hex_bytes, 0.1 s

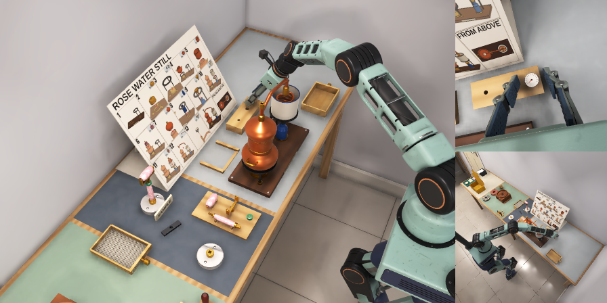R 81 1110 1300, -46 85 26, 48 0 87, 54. Base. Camera 1167, -1 74 68, 100 1 0

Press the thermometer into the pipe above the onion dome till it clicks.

8008008008008008009C1800800800
